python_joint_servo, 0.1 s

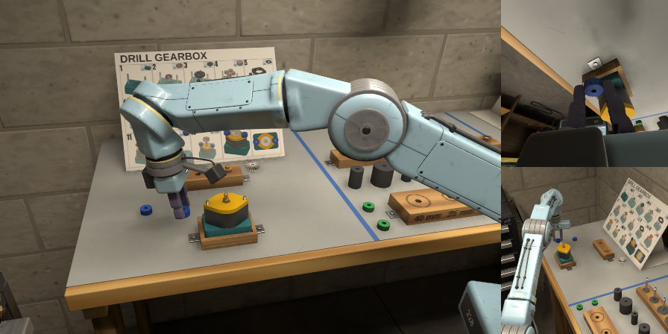R joints 6 61 6 40 -40 107 -39, 729 -53 82, -15 -1 -99, 5 -100 0, 23. Torso joints 472. Base. Camera 505 486 506, 15 -85 -50, -98 -18 1
arm.servo_j([0.106, 1.068, 0.103, 0.695, -0.694, 1.859, -0.679])
arm.gripper.move(0.023)
torso.move(0.472)
base.move(0.000, 0.000, 0.000)

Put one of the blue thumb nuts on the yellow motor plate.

arm.servo_j([0.149, 0.961, 0.157, 0.822, -0.723, 1.839, -0.662])
arm.gripper.move(0.000)
